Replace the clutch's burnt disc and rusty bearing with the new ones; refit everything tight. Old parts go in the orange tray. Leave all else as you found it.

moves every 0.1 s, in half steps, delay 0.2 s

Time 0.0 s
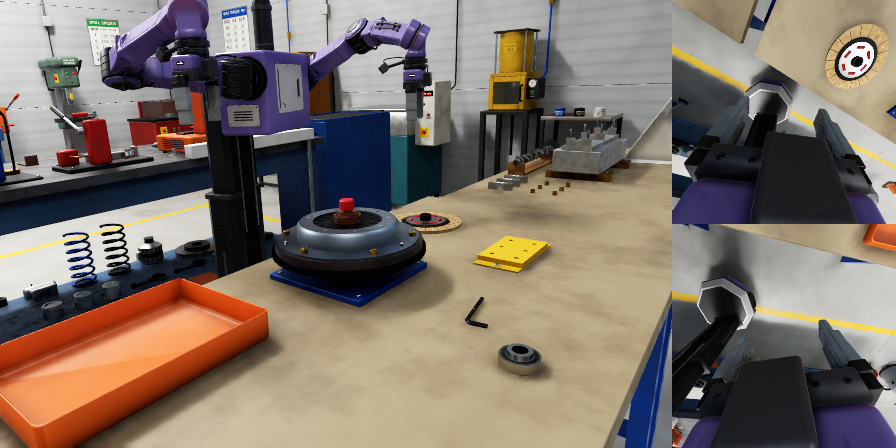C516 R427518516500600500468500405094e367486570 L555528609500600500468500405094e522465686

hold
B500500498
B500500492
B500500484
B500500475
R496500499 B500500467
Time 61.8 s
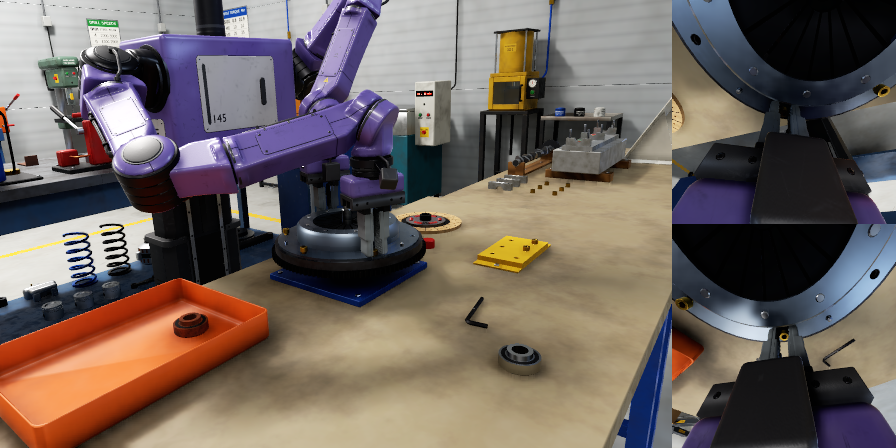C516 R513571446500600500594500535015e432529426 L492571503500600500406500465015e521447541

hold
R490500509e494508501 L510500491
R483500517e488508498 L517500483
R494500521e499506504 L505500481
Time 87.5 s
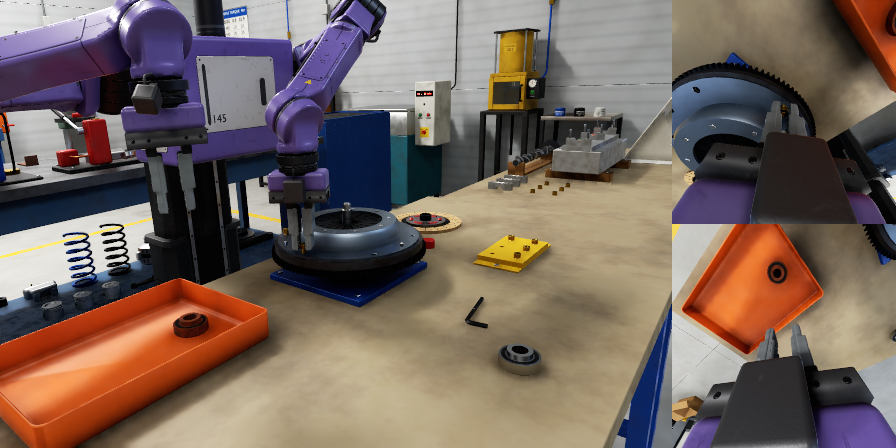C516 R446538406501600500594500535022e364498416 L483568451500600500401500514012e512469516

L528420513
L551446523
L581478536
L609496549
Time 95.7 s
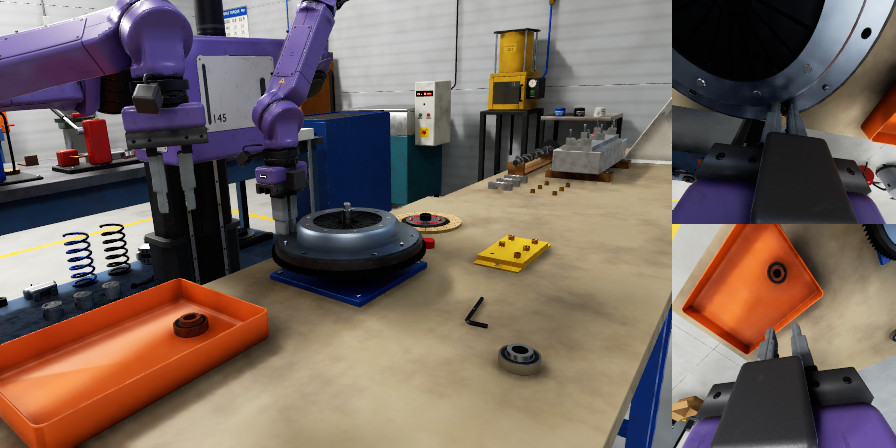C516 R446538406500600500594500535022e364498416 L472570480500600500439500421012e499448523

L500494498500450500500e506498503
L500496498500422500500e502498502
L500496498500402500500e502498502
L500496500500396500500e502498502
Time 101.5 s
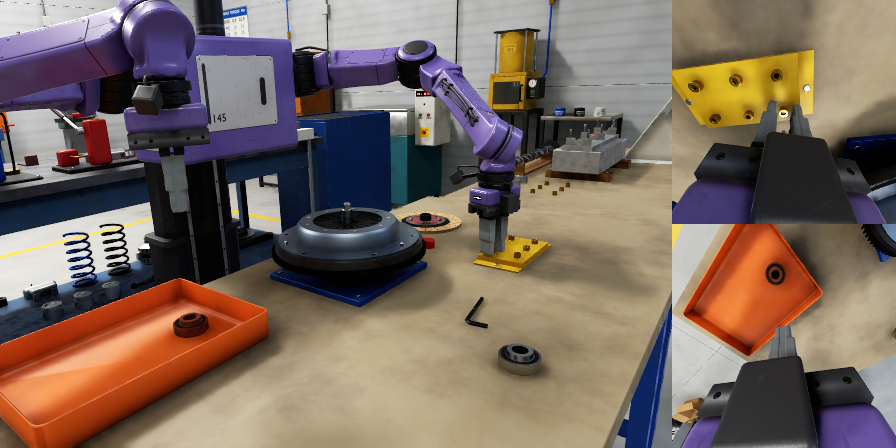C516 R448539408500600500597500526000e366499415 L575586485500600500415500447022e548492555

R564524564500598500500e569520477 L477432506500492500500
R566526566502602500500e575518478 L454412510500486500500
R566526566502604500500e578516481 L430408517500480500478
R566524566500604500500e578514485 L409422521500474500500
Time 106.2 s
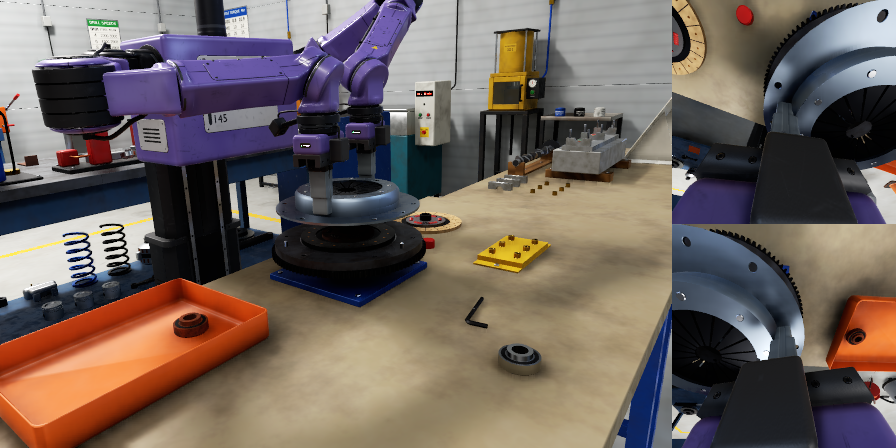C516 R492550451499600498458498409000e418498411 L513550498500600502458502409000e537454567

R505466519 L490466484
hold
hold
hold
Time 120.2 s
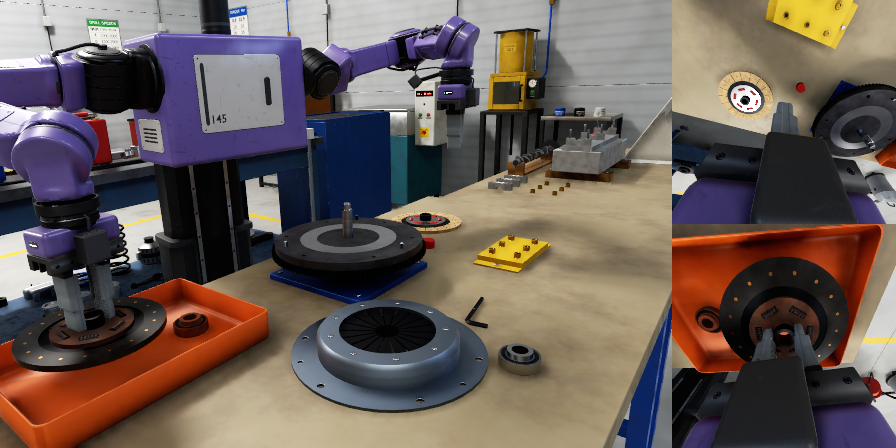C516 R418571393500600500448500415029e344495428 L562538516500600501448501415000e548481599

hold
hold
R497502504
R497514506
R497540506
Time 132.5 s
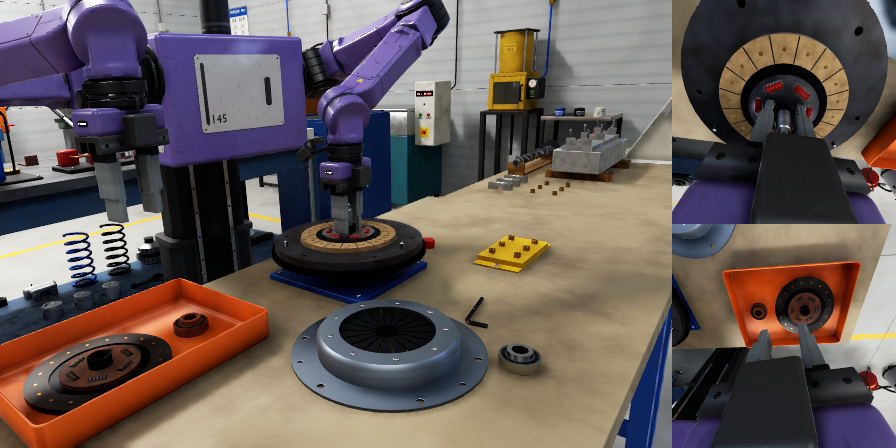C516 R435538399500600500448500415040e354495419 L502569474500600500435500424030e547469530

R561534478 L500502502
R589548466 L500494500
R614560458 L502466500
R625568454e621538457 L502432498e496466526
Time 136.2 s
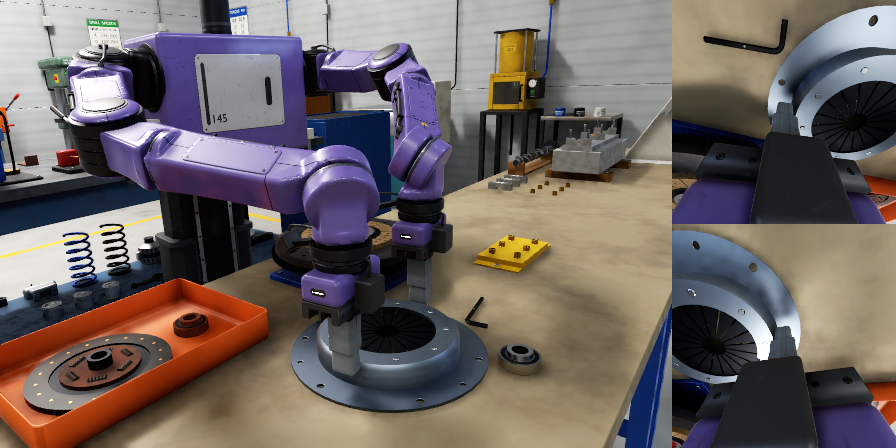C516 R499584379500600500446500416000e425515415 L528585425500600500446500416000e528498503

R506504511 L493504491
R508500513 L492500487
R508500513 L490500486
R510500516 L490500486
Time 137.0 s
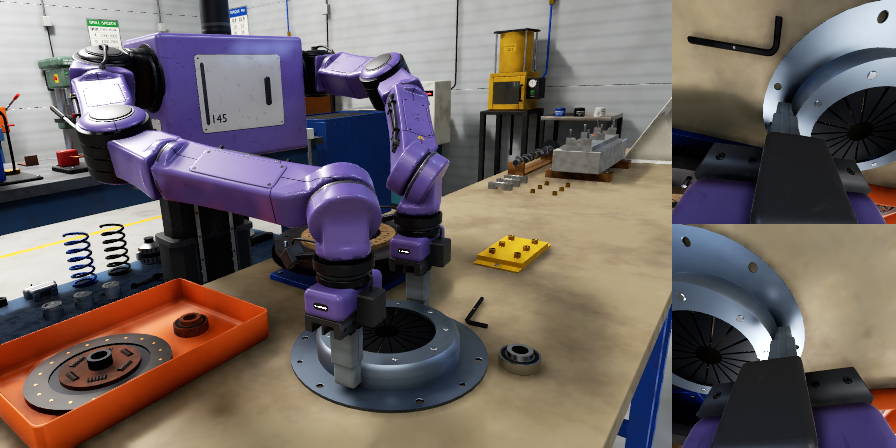C516 R499588380499600499446498416000e426517416 L528588424501600501446501416000e525502501

R513498518 L488496486
R513494518 L489492484
R513486518 L489484484
R513476518 L486476486498498502500
R515468521 L486466486
R514458523 L486458489
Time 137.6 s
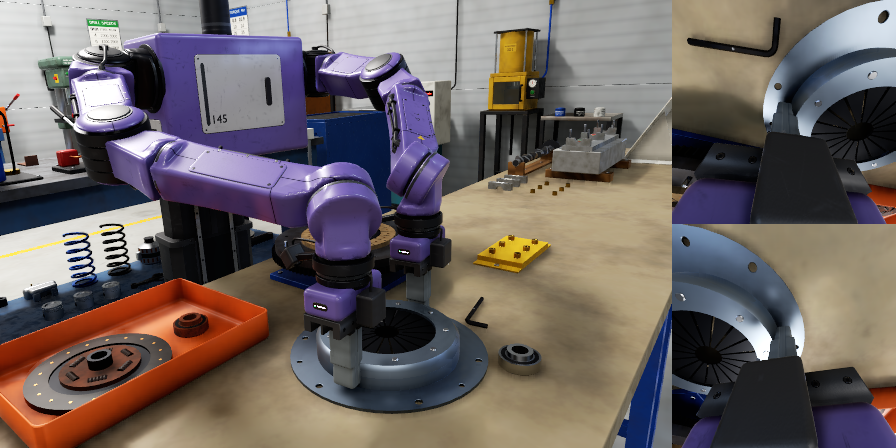C516 R499588379498600499445498417000e425517416 L528588423501600502445502417000e525501500

R514448525 L485446491e506480503
R516438525 L485438493
R516422523e493478491 L485422491
R516408523 L486408489
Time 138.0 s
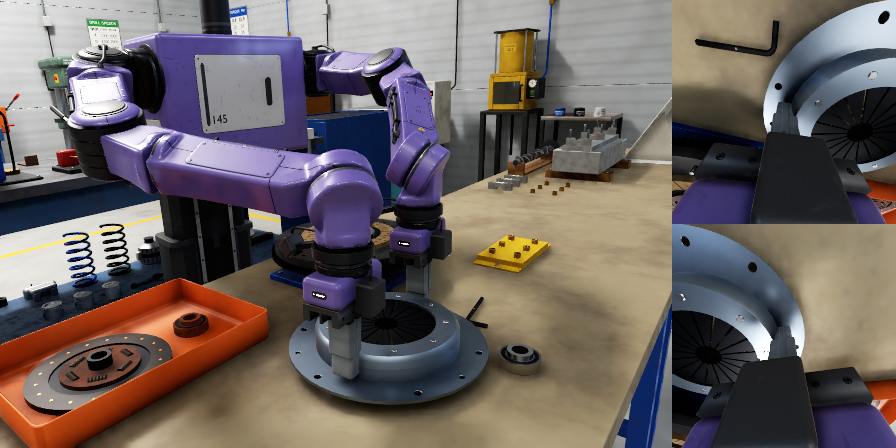C516 R499582379498600499445498417000e424514415 L528582423502600502445503417000e526498501

R514396523 L486394487
R514388523 L484386489
R514386525e497458491 L483384491
R516386525e501458494 L483384491
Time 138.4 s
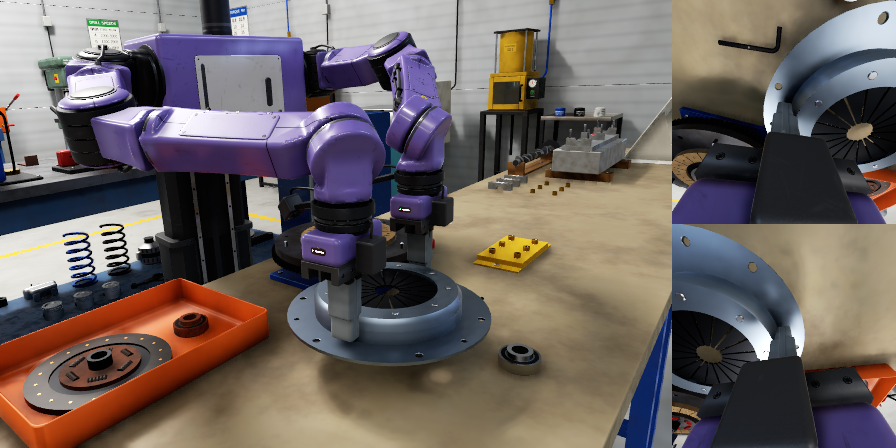C516 R499570379497600499445498417000e423511413 L528570423502600502445503417000e528492503

R516394525e503462496 L483392491
R514402525e505462497 L483402491
R514422525 L483422491
R514440525 L483440491
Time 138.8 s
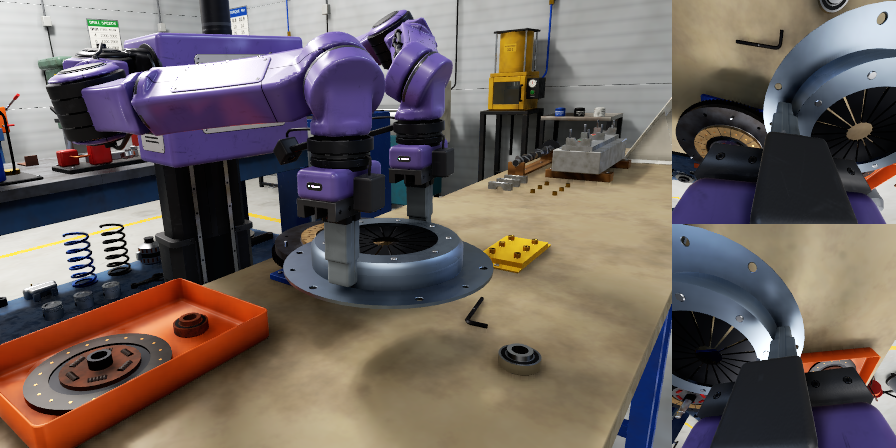C516 R499553379497600499445498417000e422503412 L528554423502600502445503417000e529482504

R514462525 L483460491
L483472491
R516480525
hold
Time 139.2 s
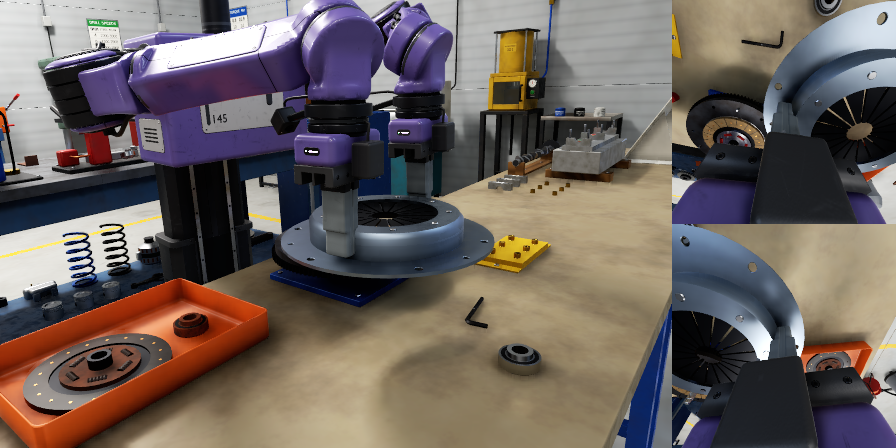C516 R499546379497600499445498417000e423499411 L528546422502600502445503417000e529478505

hold
B499500501
B494500511
B485500527
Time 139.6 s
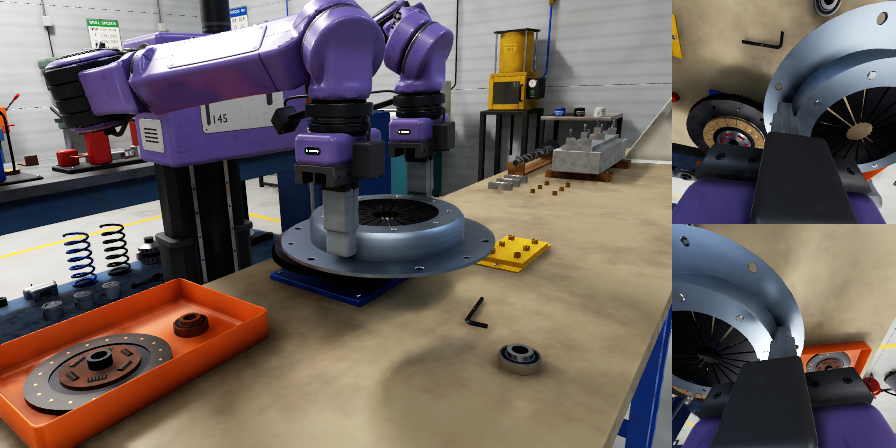C516 R499546379497600499445498417000e423499412 L528546423502600502445503417000e529478505

B478499539
R516476539 L483478503 B479499537
B488500522
R512482526
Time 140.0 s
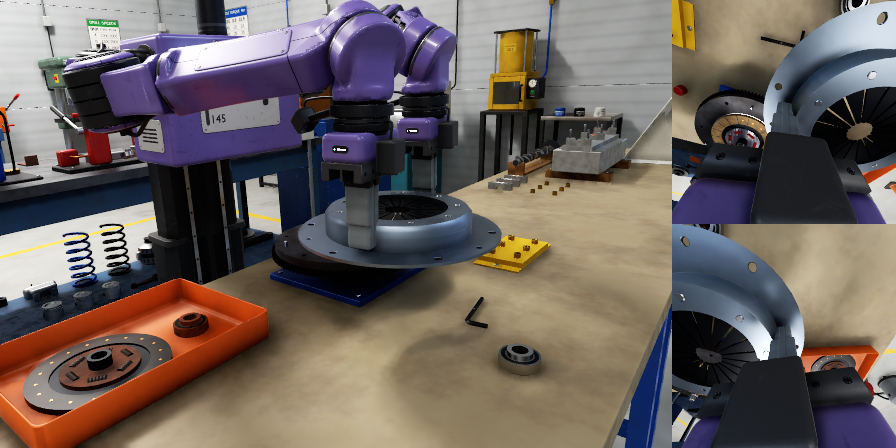C516 R508546392498600499453498412000e429499417 L533546438502600502453503412000e525478520

L482488475
hold
hold
R510474536
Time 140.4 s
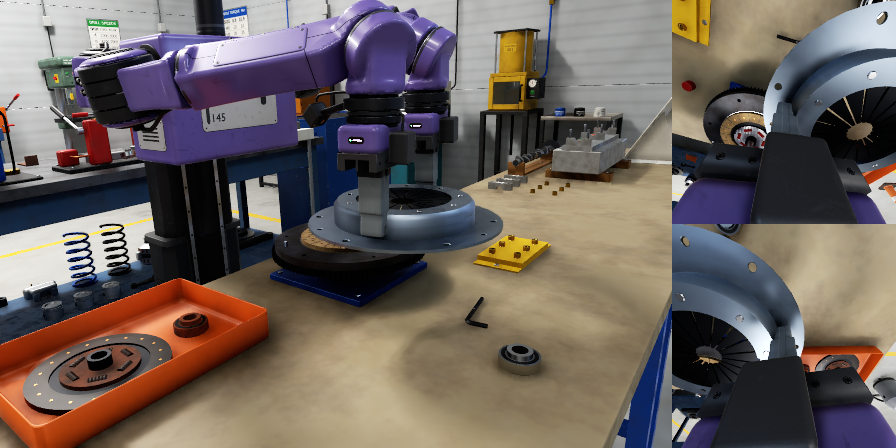C516 R509547392497600499454498411000e429499417 L533547438502600503454503411000e525478522

hold
hold
hold
hold
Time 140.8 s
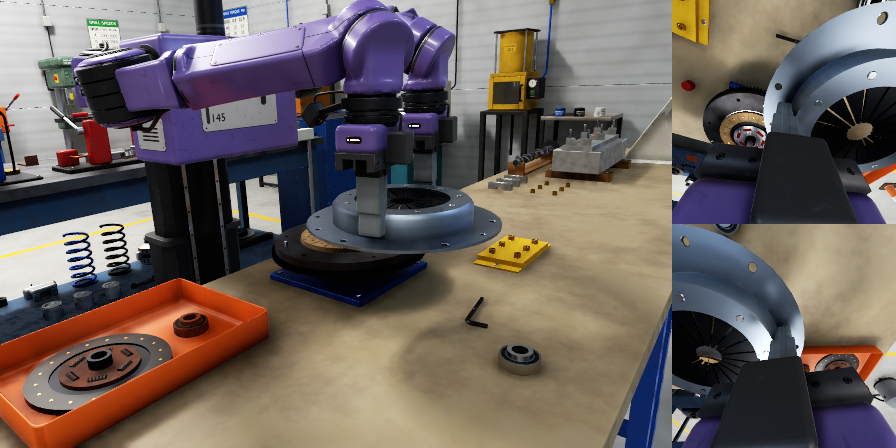C516 R509546394498600498454497411000e429499417 L533546440502600502454502411000e525478522

hold
L483480493
hold
hold
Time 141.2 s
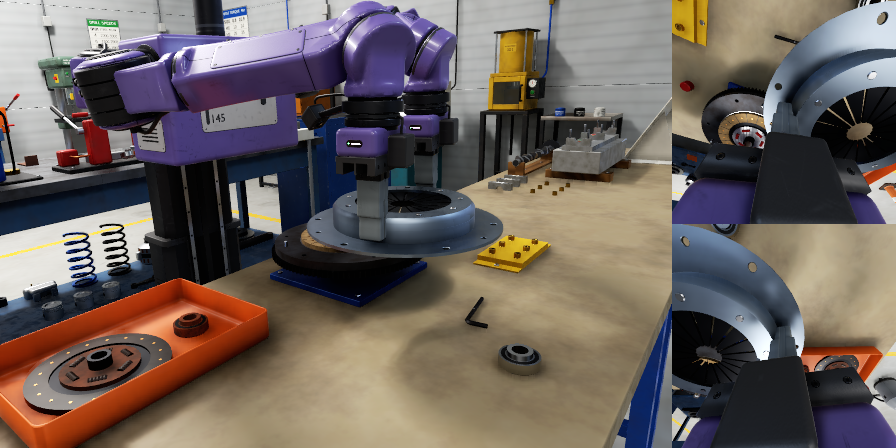C516 R509546393498600499454498411000e429499417 L533547439502600502454503411000e525478521

R509484534 L480482499
R504484547 L476482510
R498482571503496494500 L468482535
R490480594 L462480558495496503500
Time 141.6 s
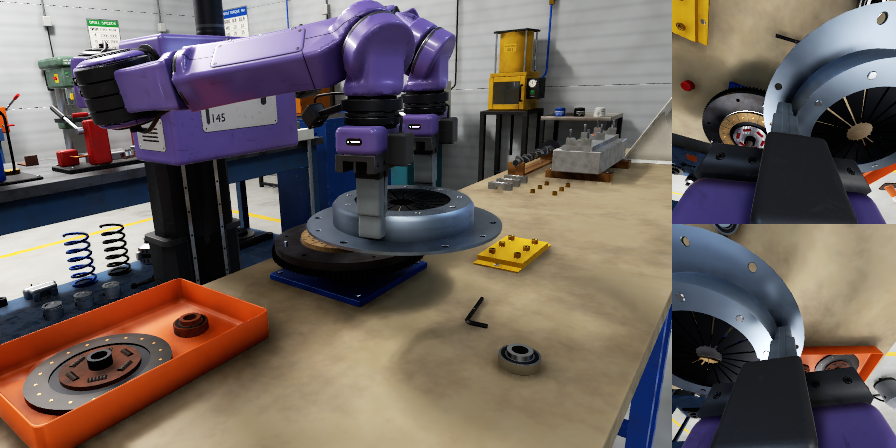C516 R508547394498600499454498411000e428499417 L533547440502600502454503411000e526477523

R485480613e466500486 L455480578e537454567
R481482623503496494500e468502486 L451480587495496503500e537456571
R479484626e473500489 L449480589495496503500e532458574
R477484626e479494492 L449480589e526458575
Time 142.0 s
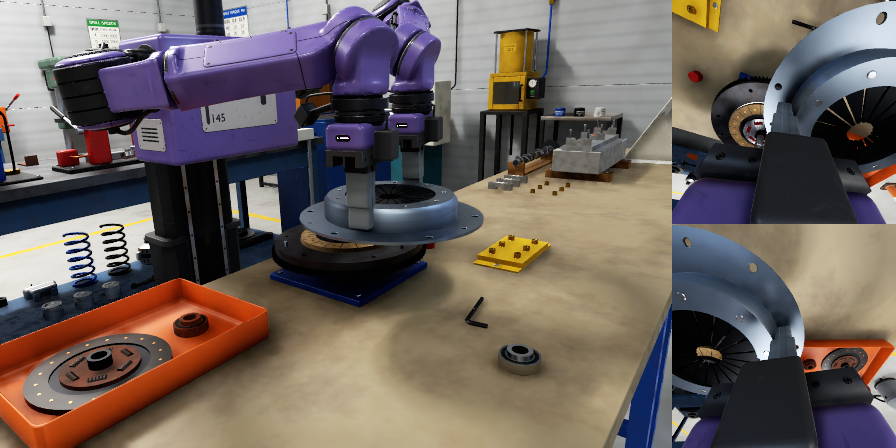C516 R505546408498600498455497411000e422500414 L528547454502600502455503411000e533469535

R477484628e487490496 L449482589e520462574
R477484628507498497500e492488497 L451482589495498503500e516466574
R477484628e500488500 L451482589e512470573
R475484628e506488501 L451480587495498503500e510474573
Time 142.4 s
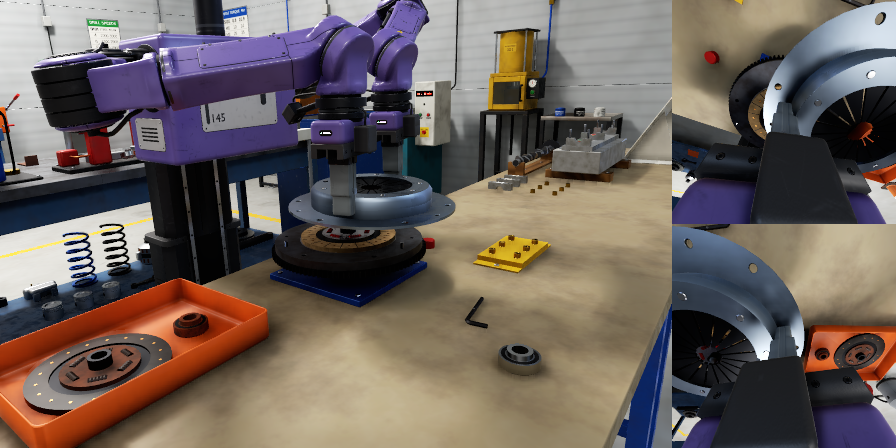C516 R500546423499600497456497410000e418499413 L523547470501600502456502410000e537464545

R475486626505500497500e510488502 L451482585e508478572
R478486618e515486505 L454482580496498501500e505482568
R483488603e517488505 L459486562
R488494583e517492505 L466492543
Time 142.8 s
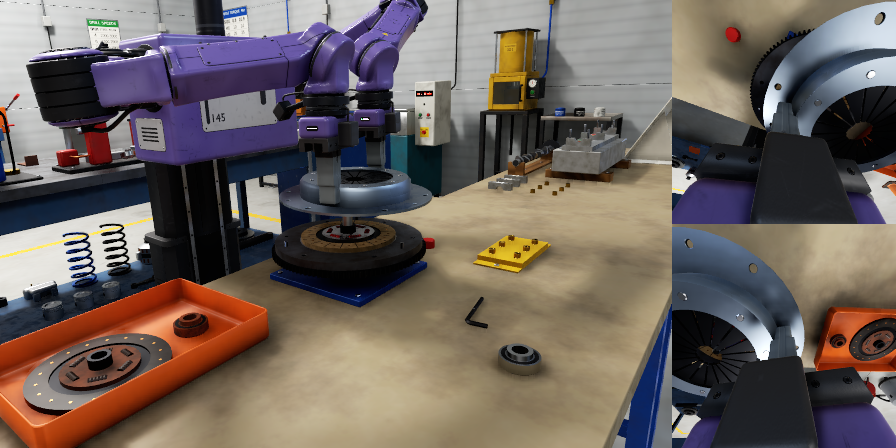C516 R494546443499600497458497409000e417498412 L516546490501600502458502409000e540459563

R494508560e517506507 L475506518
R501522541 L482520499
R505538529506502499500 L486536487
R504548527 L487546484e508526475
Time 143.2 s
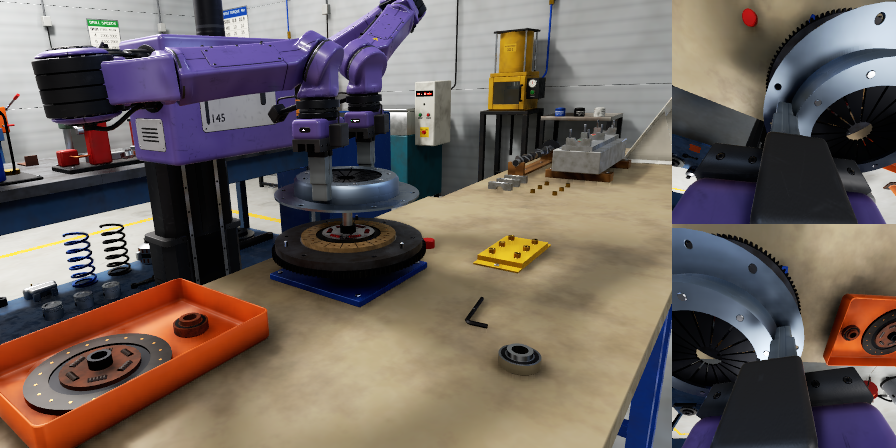C516 R492548451499600497458497409000e418498413 L513549498501600502459503409000e541459568

R504548527 L487546484
R506540527 L487538484
R506526527 L489524484
R506514525e507520505 L487512484
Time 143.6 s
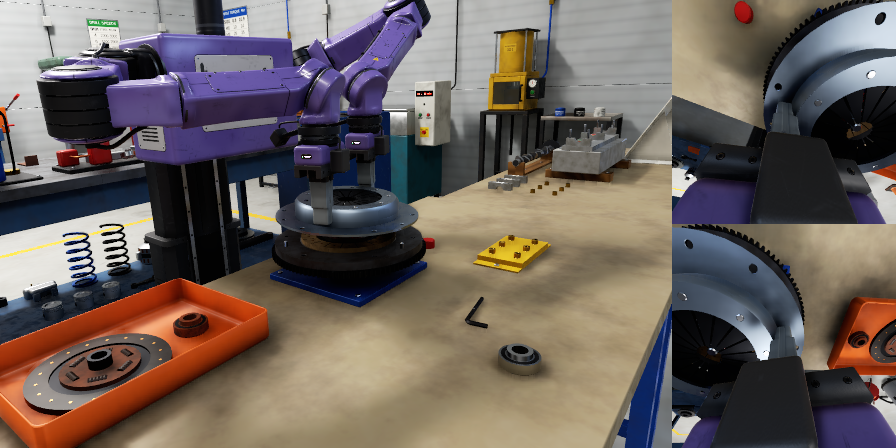C516 R492559451499600497459497409000e418503413 L513559498501600503459503409000e542463565

R506500525e506512503
hold
hold
hold
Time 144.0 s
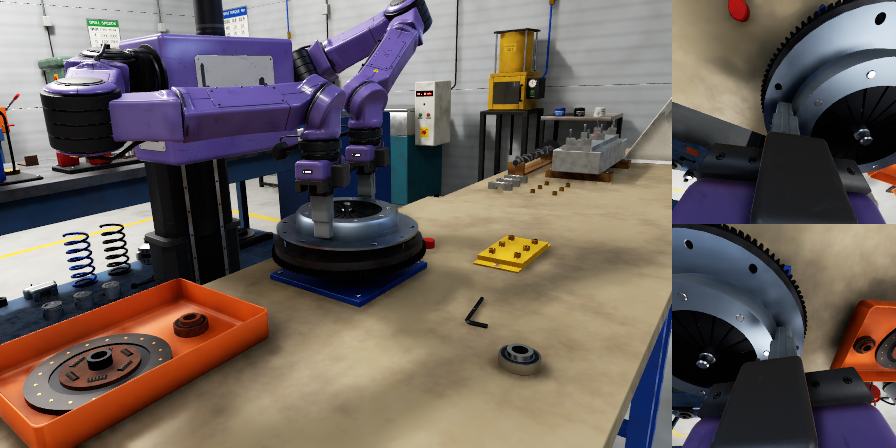C516 R492564451499600497459497409000e417507413 L513564498501600503459503409000e543465562

R506488525505502497500 L489486482
R506490525503504494500 L489488482492504499500
R506492525503504492500 L491490482492504497500
R506492527503504492500 L491492482490504496500
R504492527503504492500 L489492482492504497500
R504494525 L489494482
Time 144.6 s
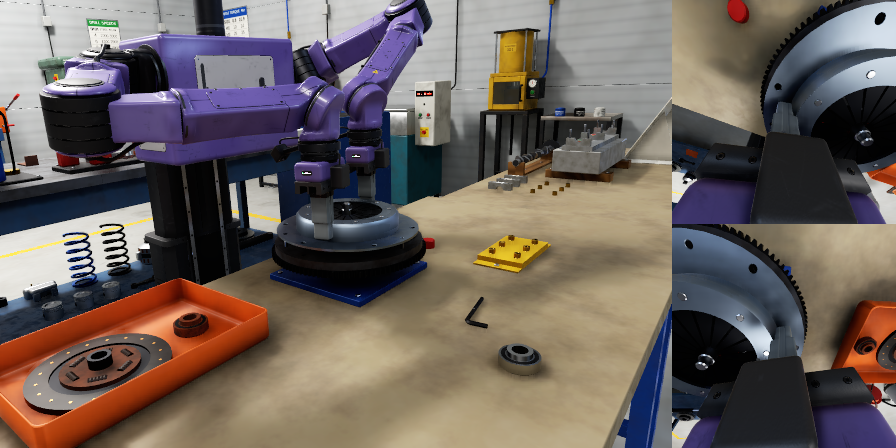C516 R492565451500600497458497409000e417508413 L513565498502600502458503409000e543465562

R506496525 L489494482
R506500525 L489498484
R508502526 L489500484
R506504525 L487502484e503510492
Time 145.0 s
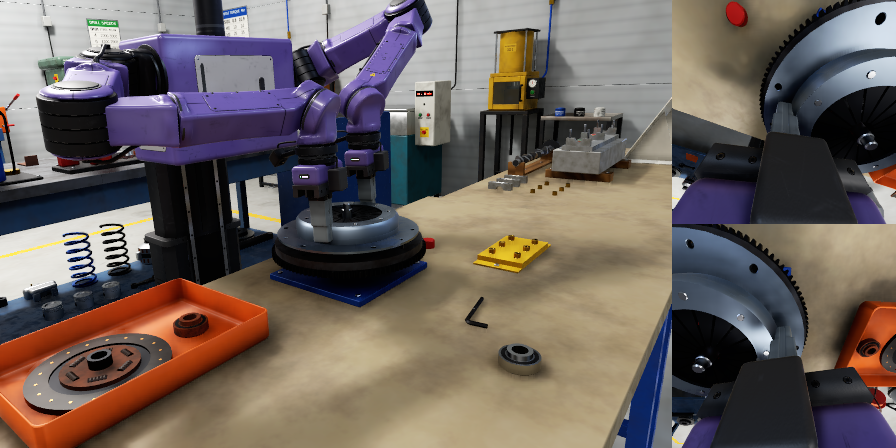C516 R491566451502600496457497410000e416509413 L514567498504600501457503410000e543466560

R506504525 L487500484
R506500525 L487498484
R506498525 L489496484
R506500525 L489498484
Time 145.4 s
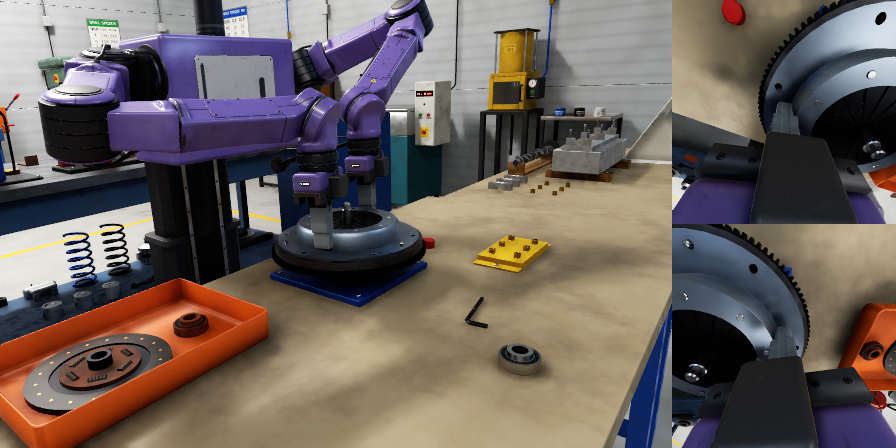C516 R491569451502600496457497410000e416510414 L513569498504600501458503409000e544468560

hold
hold
R505500521 L490498488
R502500514 L493498493
R497500508 L498498502
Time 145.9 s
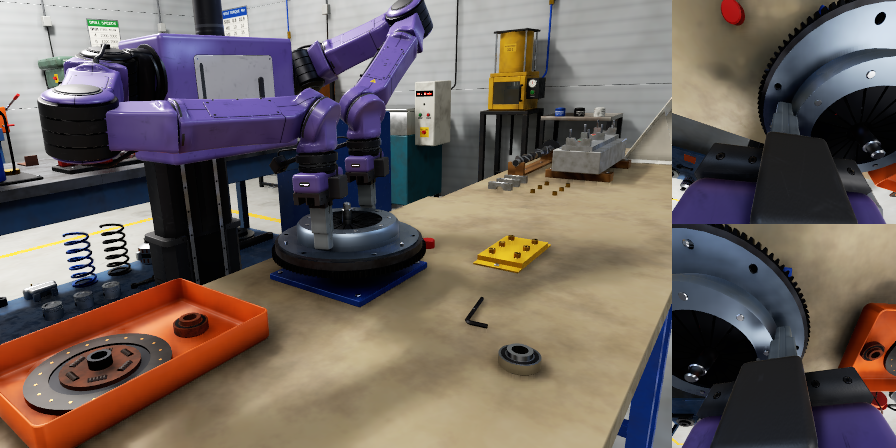C516 R491569451503600496457497410000e416510414 L513569498504600501458502409000e544468560

R494496499e488504498 L501494508496502499500
R491476494e488494496 L502474512
R491452490e487478492 L504450513
R492432488e489464490 L511434508
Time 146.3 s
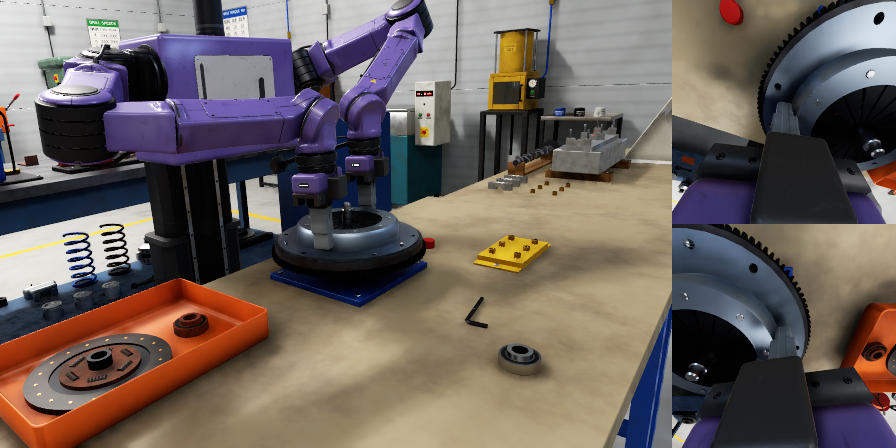C516 R491569451503600498457500410000e414510413 L514569499503600499457500410000e544467562

R485426483e482460489 L520436501500500500524
R467438468e460468487 L546464491
R445454450e435474487 L574496482
R423464428502500502500e403478486 L606520473502500502500e517536507
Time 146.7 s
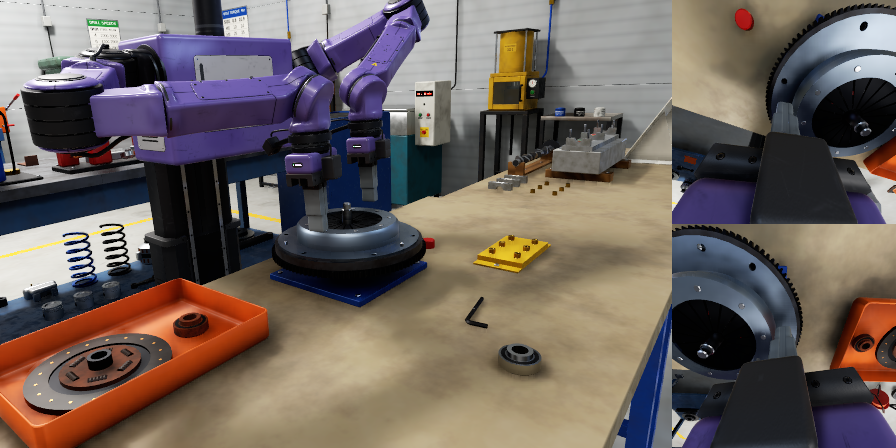C516 R489557448504600498456500410000e410504411 L516558500504600498457500410016e543463569

R407464413e384478493 L625532466e518546499
R396462406501500504500e372478501 L635540466502500502500e518552491
R392460405e372478511 L637546466e516552478
R393460403501500504500e377478522 L637552468502500500500e514554468
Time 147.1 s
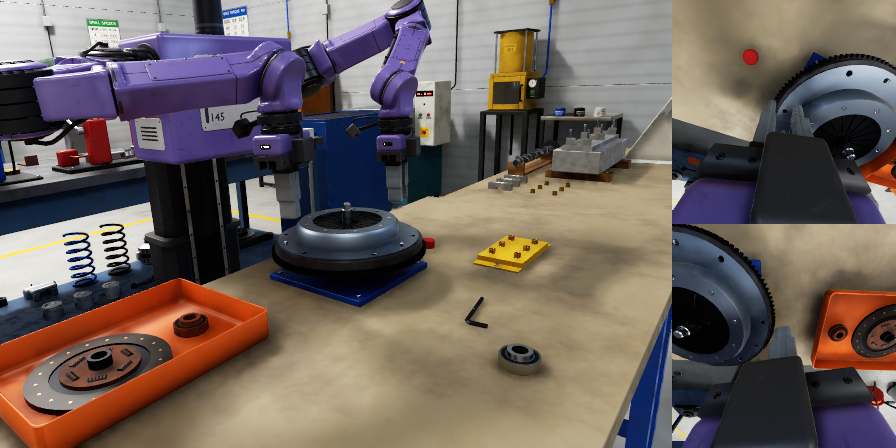C516 R475550436503600499456500410000e391500409 L535562495502600499457500410024e546471570

R395460403e386478529 L635554468500500500500e511558459
R400462408501500504500e399480534 L627552469500500500500e506556452
R410466418 L612548470500500500500e502556452
R431474438 L585536478
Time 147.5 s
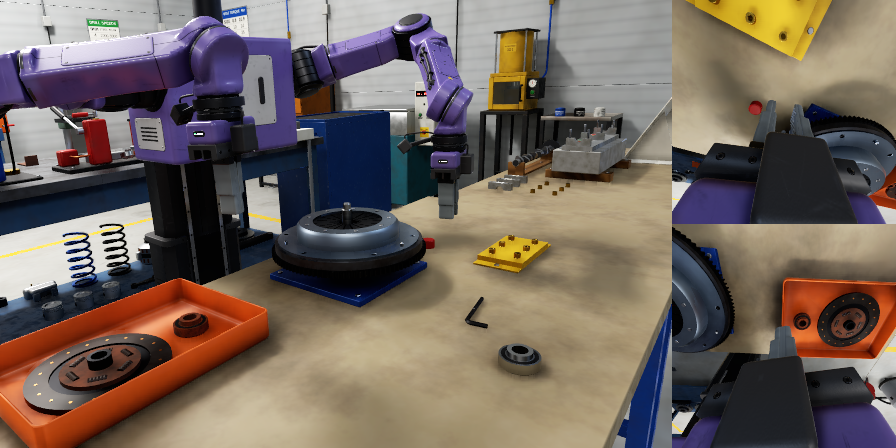C516 R456543418502600499456500410000e369496414 L560571489501600500457500410024e548481563

R454484458 L557526485
R475492480 L530514491
R489496492500500502500
hold
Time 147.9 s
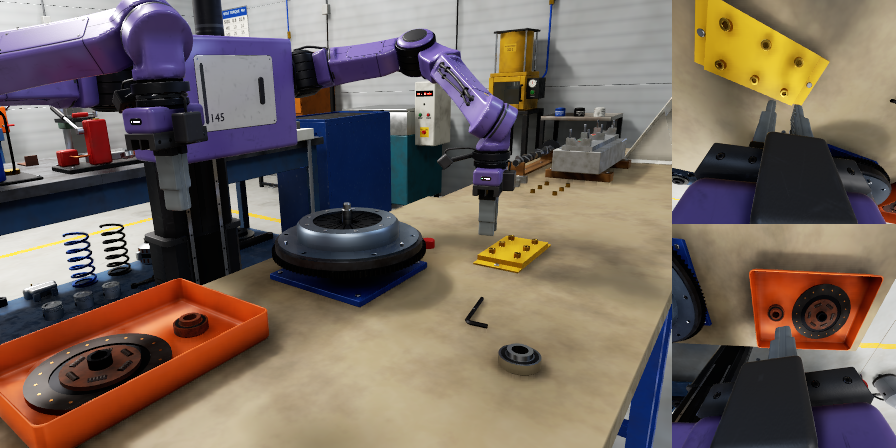C516 R444538408501600500456500410000e361494418 L574577486500600501457501410024e548487557

hold
L500498500
L500502500
L500524500
L500546500
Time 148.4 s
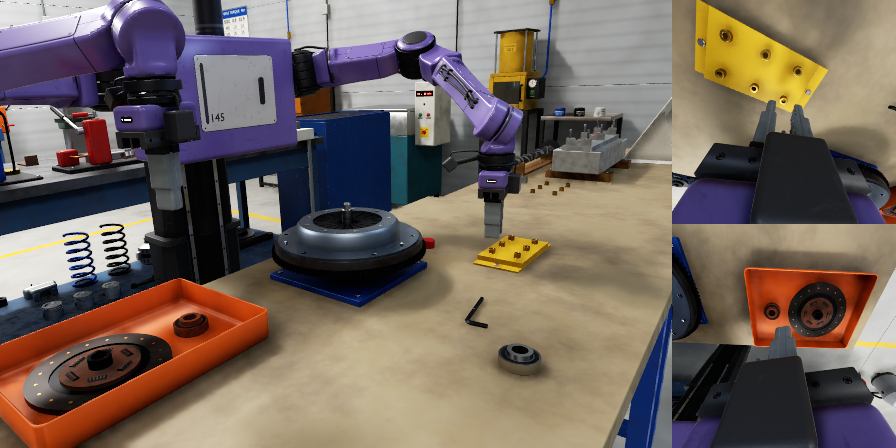C516 R443538407500600500457500410000e361494418 L575577485501600500457501410024e548487557

L500552500
L500540500
L500522500
L500508502500500500476
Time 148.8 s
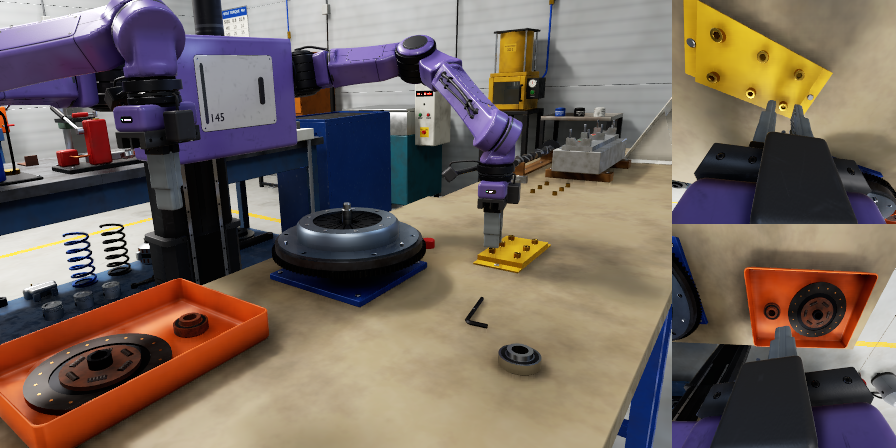C516 R443538407500600500456500410000e361494418 L575584485500600500457501410024e548490555

hold
hold
L500500500
hold
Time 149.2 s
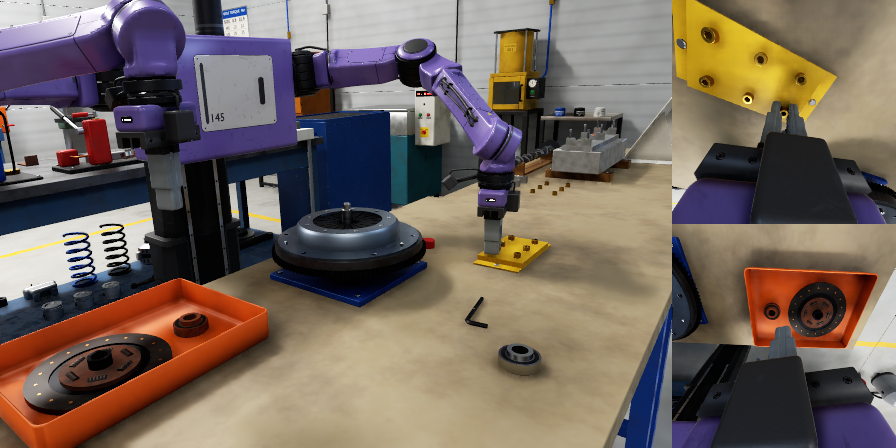C516 R443538407500600500457500410000e361494418 L575586485500600500457501410012e548492554

hold
L500484500
L500466500500502500500e502486511
L496444499500508500500e503474521
L488430500500516500500e502466523
L478404498500526500500e502454527
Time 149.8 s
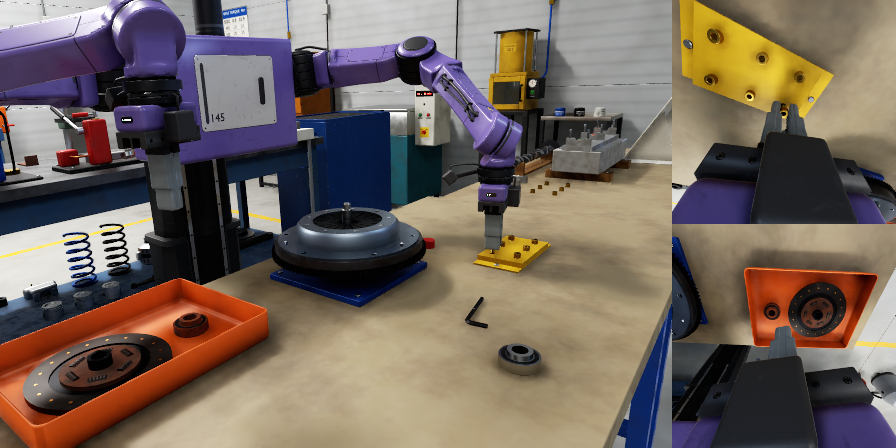C516 R443538407500600500456500410000e361495418 L575582485501600500455500410012e548490556

L468384499500538500500e499444532
L460366499502546502500e496442536
L450366498502554502500
L429388498502562500500
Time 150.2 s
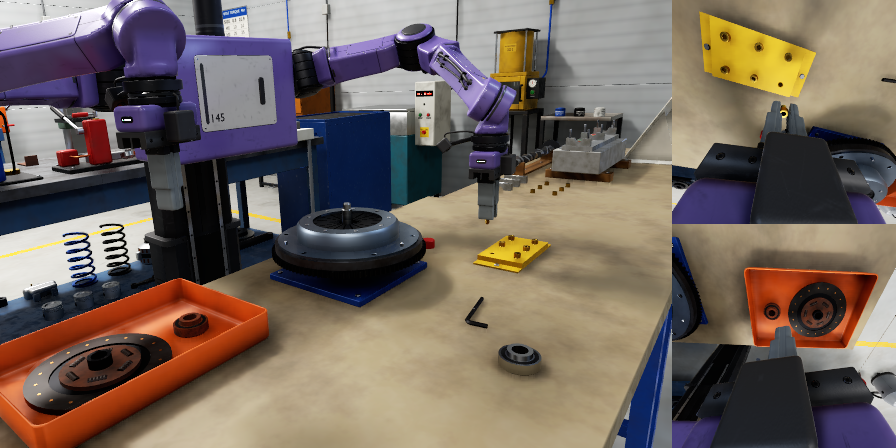C516 R443538407500600500456500410000e361495418 L570562485501600500438500422012e548480562

L405416496502572500500
L377452494502582500500e494478511
L357478492502590502500e498492502
L345496492502594502500e498498489
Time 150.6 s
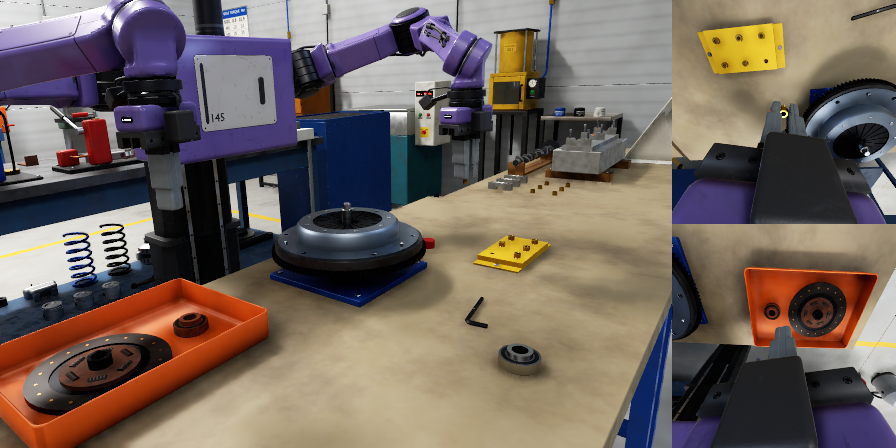C516 R443538407500600500457500410000e361494418 L557546484501600500414501449012e547473565

L341500492502596502500e496498475
L341502492500596502500e494500463
L341500494500596502500e492502452
L339502493500596502500e488506439
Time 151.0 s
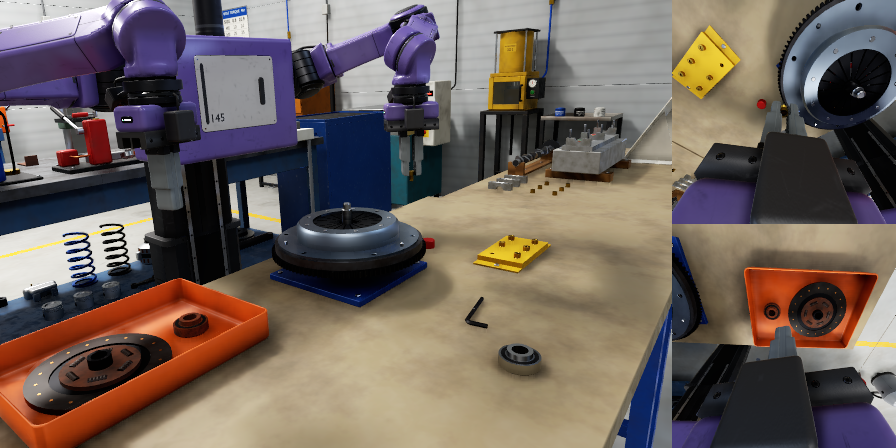C516 R443538407500600500456500410000e361495418 L527545483501600500401501512012e546472562

L339502493502598502500e482506426
L341504492502596502500e475508417
L345510492500596502500e469516410
L357540494500592502500e467538407
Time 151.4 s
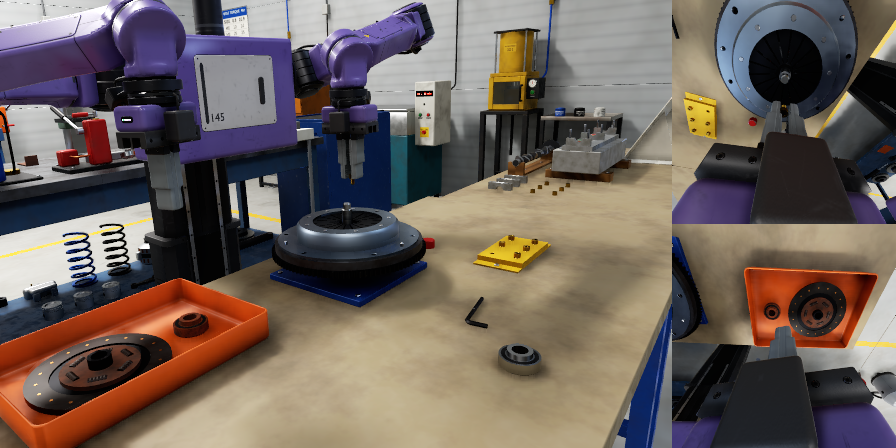C516 R443538407500600500456500410000e361494418 L502545481501600500420501560012e544472554

L375570495500588502500e467560409
L409582497500568502500e472568426
L441572498500548502500e480558450
L472546499e492538476
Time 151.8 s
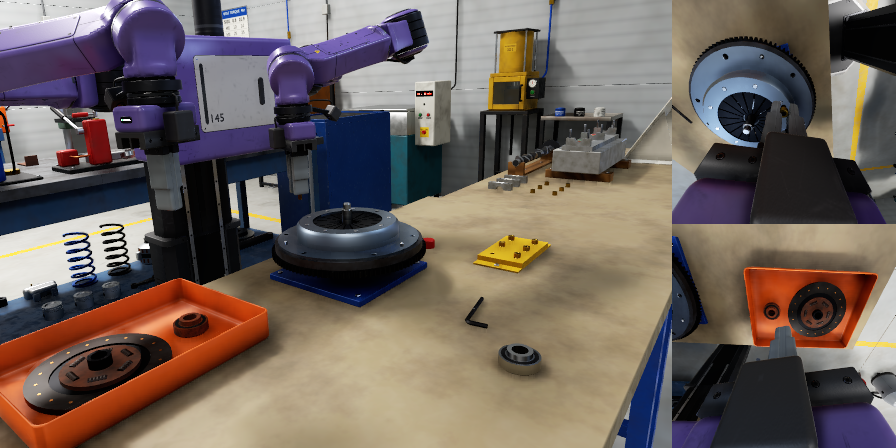C516 R443538407500600500456500410000e361495418 L476554480501600501469500595012e537480534

L490522500500510502500
hold
L500502500
hold
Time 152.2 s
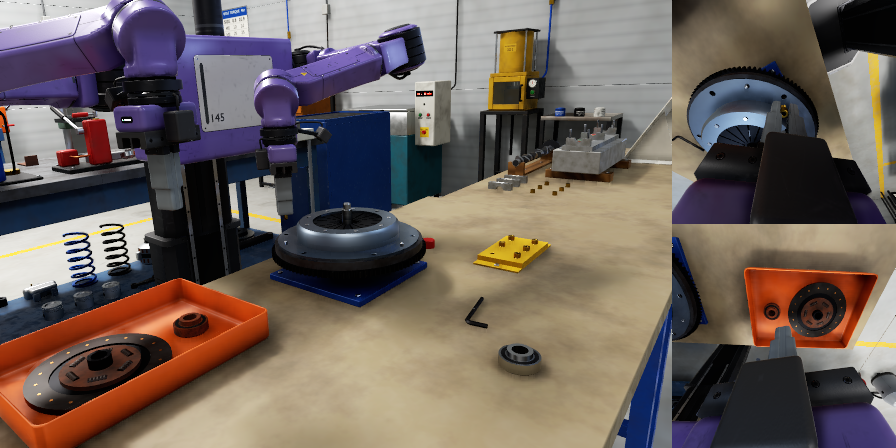C516 R443538407500600500457500410000e361494418 L472560480500600500479500598012e536485531

hold
L500506500
L500516502
L500528502
L498536500
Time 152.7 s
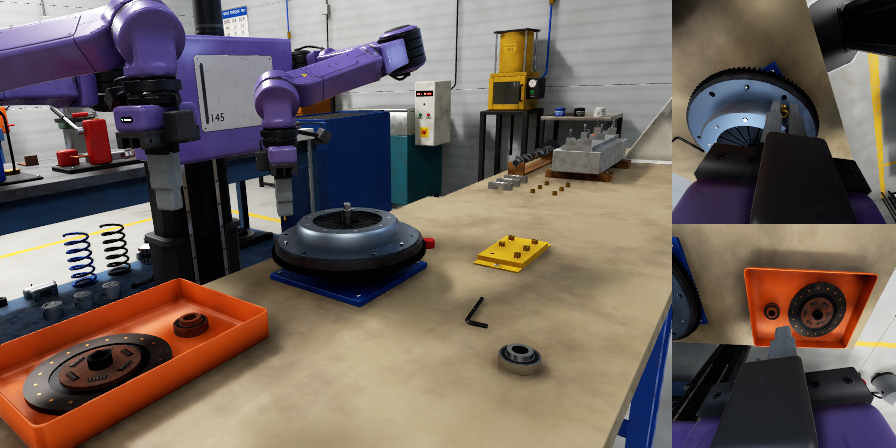C516 R443538407500600500457500410000e361494418 L472561480500600500479500598012e536486531

L498534500
L500528500
L500520500
L500516502498502500500
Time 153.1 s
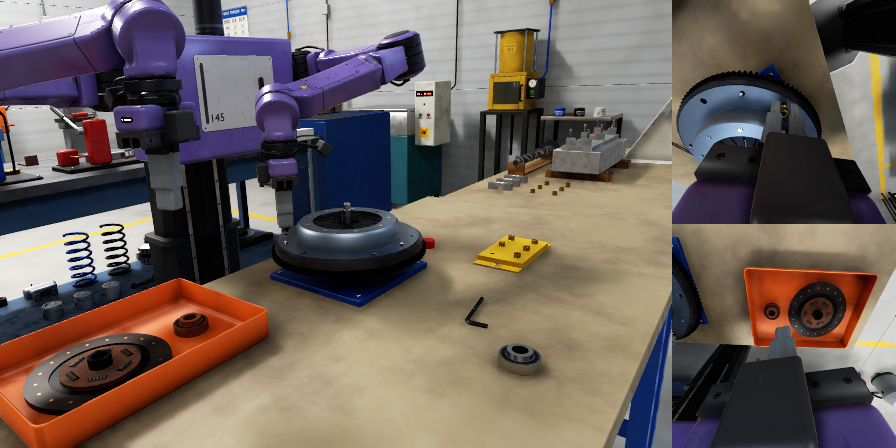C516 R443538407500600500456500410000e361494418 L472568480500600500479500598012e535489530

L500512502498510500500e504516503
L500506502500522500500e504520503
L500502502500546500500
L500502502500570500500
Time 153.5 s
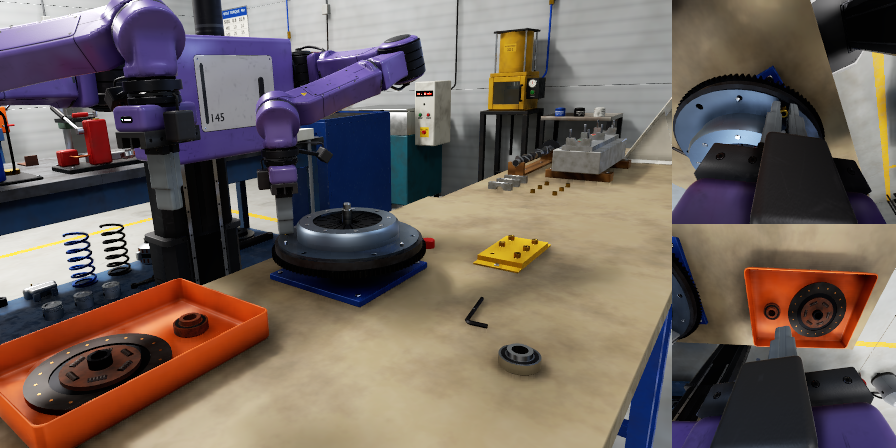C516 R443538407500600500456500410000e361494418 L472570480500600500485500599012e536491530

L500502502500586500500e503528505
L500502500500590500500
L500502500500574500500
L500502500500552500500
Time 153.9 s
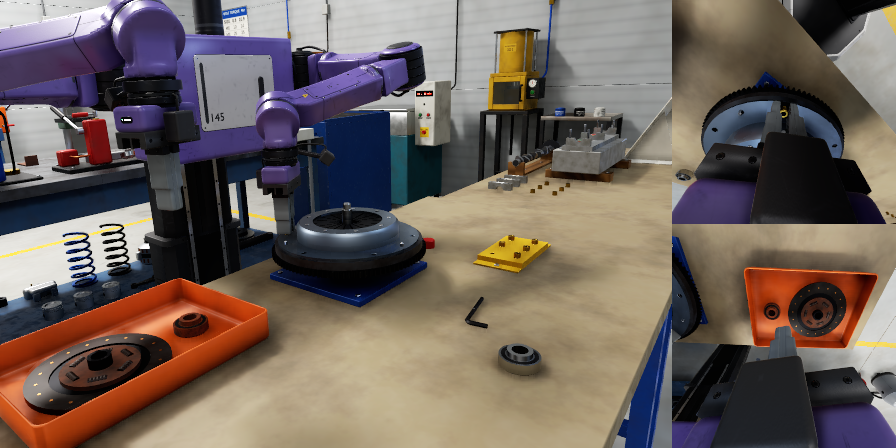C516 R443538407500600500457500410000e361494418 L472570480500600500532500595012e536496531

L500502500500528500500e498514500
hold
hold
hold
